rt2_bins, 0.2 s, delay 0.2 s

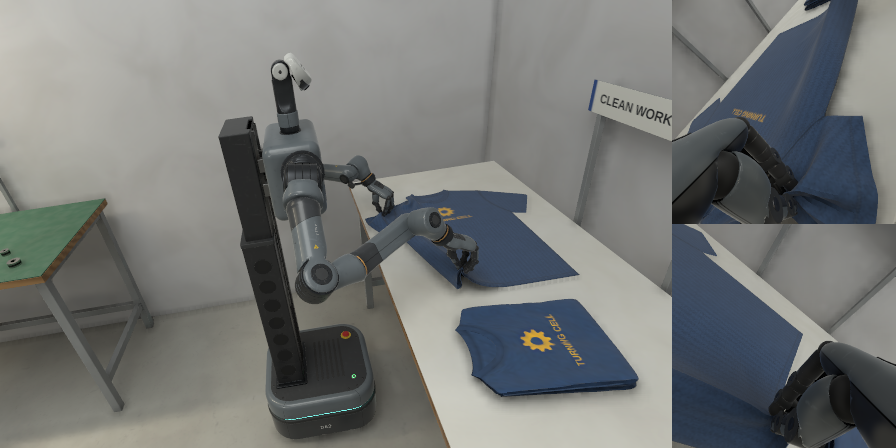R 504 -302 895, 8 1 -100, 100 2 8, 0, tips 15 38 123, 24 50 125, 6 51 124, -13 48 121. L 370 188 835, 2 0 -100, -87 50 -2, 1, tips 13 -33 124, 24 -49 124, 6 -53 126, -13 -49 122. Base. Camera 88 -1243 1655, 5 86 -51, 99 -12 -11

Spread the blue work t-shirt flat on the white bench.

0 128 128 128 128 128 128 255 128 128 128 128 128 128 128 128 128 128 128 128 127 128 128 128 128 128 255 128 128 128 128 128 128 128 128 128 128 128 128 128 128 128
